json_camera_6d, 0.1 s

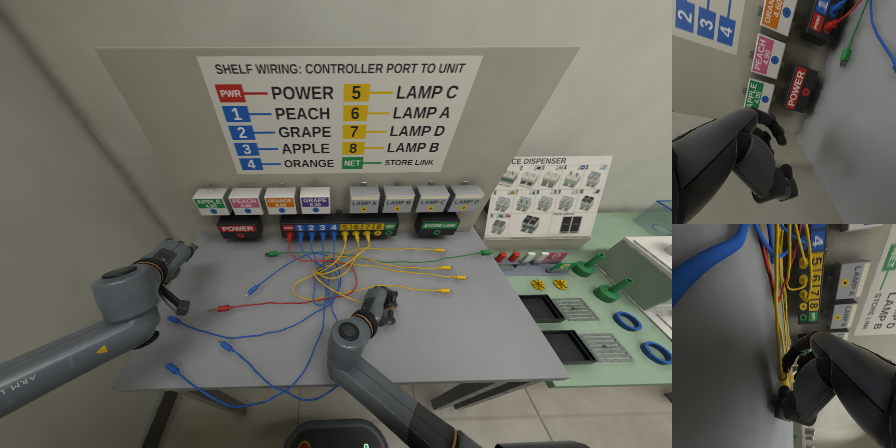R 159 237 638, 75 37 54, 4 -85 53, 7, tips 16 29 107, 25 61 109, 6 44 75, -13 41 67. L -415 110 585, -52 39 76, -21 80 -56, 16, tips 17 -24 108, 26 -69 109, 6 -44 75, -13 -40 67. Base. Camera 621, 0 -72 -70
{"right": {"position": [0.159, 0.237, 0.638], "rotation": [-0.658, 0.374, 0.653, 0.039, -0.850, 0.526], "gripper": 0.007, "thumb": [0.016, 0.029, 0.107], "index": [0.025, 0.061, 0.109], "middle": [0.006, 0.044, 0.075], "ring": [-0.013, 0.041, 0.067]}, "left": {"position": [-0.415, 0.110, 0.585], "rotation": [0.825, 0.452, 0.340, -0.211, 0.804, -0.556], "gripper": 0.016, "thumb": [0.017, -0.024, 0.108], "index": [0.026, -0.069, 0.109], "middle": [0.006, -0.044, 0.075], "ring": [-0.013, -0.040, 0.067]}, "base": [0.000, 0.000, 0.000]}

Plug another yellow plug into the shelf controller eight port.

{"right": {"position": [0.160, 0.238, 0.640], "rotation": [-0.658, 0.374, 0.653, 0.039, -0.849, 0.526], "gripper": 0.003, "thumb": [0.018, 0.032, 0.107], "index": [0.025, 0.056, 0.109], "middle": [0.006, 0.044, 0.075], "ring": [-0.013, 0.041, 0.067]}, "left": {"position": [-0.415, 0.110, 0.585], "rotation": [0.824, 0.452, 0.340, -0.211, 0.803, -0.557], "gripper": 0.015, "thumb": [0.017, -0.024, 0.108], "index": [0.026, -0.069, 0.109], "middle": [0.006, -0.044, 0.074], "ring": [-0.013, -0.040, 0.066]}, "base": [0.000, 0.000, 0.000]}
